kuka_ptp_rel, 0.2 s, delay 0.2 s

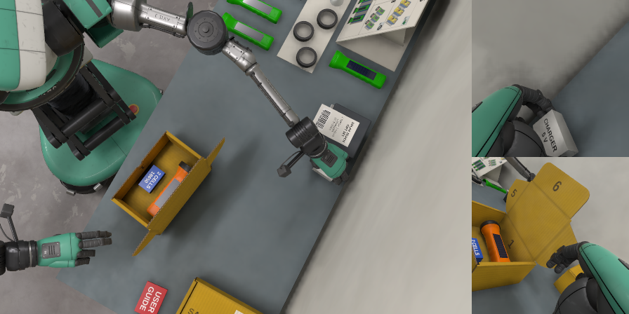R joints 78 74 -55 118 110 -42 -24, 523 -146 152, 22 36 -91, 48 77 42, 73, tips 15 3 125, 23 91 126, 6 91 125, -10 41 66, -21 39 60. L joints 107 40 -105 42 83 -46 21, 758 441 21, 1 10 -99, -97 -24 -4, 57, tips 15 -9 125, 24 -82 125, 6 -81 125, -10 -40 63, -21 -39 56. Torso joints 147. Base. Camera 746 123 1339, -13 11 -99, 64 77 0

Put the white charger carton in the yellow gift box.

R: PTP_REL {A1 -0.03, A2 0.05, A3 0.01, A4 0.02, A5 0.05, A6 0.02, A7 -0.05}
R: GRIP(73.2)
L: PTP_REL {A1 1.75, A2 0.43, A3 0.66, A4 0.68, A5 -0.23, A6 -2.05, A7 -0.46}
L: GRIP(42.7)
L: SET_little({little_x -0.4, little_y -0.3, little_z -1.0})
